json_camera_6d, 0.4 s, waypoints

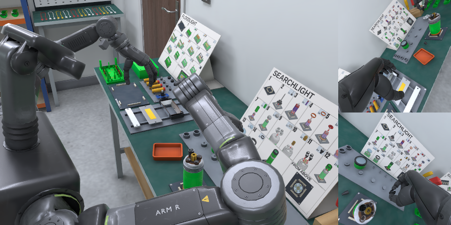R 144 93 888, 0 85 52, 93 -19 32, 4, tips 15 33 125, 16 61 125, 6 44 65, -10 42 58, -22 41 53. L -108 -111 1177, 1 85 53, -99 -7 13, 68, tips 15 -5 125, 21 -89 126, 4 -88 125, -12 -89 122, -28 -91 109. Base. Camera 1533, 0 -85 -53
{"right": {"position": [0.144, 0.093, 0.888], "rotation": [-0.375, -0.486, 0.790, 0.927, -0.193, 0.321], "gripper": 0.004, "thumb": [0.015, 0.033, 0.125], "index": [0.016, 0.061, 0.125], "middle": [0.006, 0.044, 0.065], "ring": [-0.010, 0.042, 0.058], "little": [-0.022, 0.041, 0.053]}, "left": {"position": [-0.108, -0.111, 1.177], "rotation": [-0.148, 0.523, -0.840, -0.989, -0.073, 0.129], "gripper": 0.068, "thumb": [0.015, -0.005, 0.125], "index": [0.021, -0.089, 0.126], "middle": [0.004, -0.088, 0.125], "ring": [-0.012, -0.089, 0.122], "little": [-0.028, -0.091, 0.109]}, "base": [0.000, 0.000, 0.000]}

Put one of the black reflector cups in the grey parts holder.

{"right": {"position": [0.291, 0.157, 0.948], "rotation": [-0.363, -0.488, 0.793, 0.932, -0.201, 0.303], "gripper": 0.000, "thumb": [0.016, 0.039, 0.122], "index": [0.017, 0.055, 0.124], "middle": [0.006, 0.044, 0.065], "ring": [-0.010, 0.041, 0.059], "little": [-0.021, 0.041, 0.053]}, "left": {"position": [-0.108, -0.111, 1.177], "rotation": [-0.148, 0.522, -0.840, -0.989, -0.073, 0.129], "gripper": 0.068, "thumb": [0.015, -0.005, 0.125], "index": [0.021, -0.089, 0.126], "middle": [0.004, -0.088, 0.125], "ring": [-0.012, -0.089, 0.122], "little": [-0.028, -0.091, 0.109]}, "base": [0.000, 0.000, 0.000]}
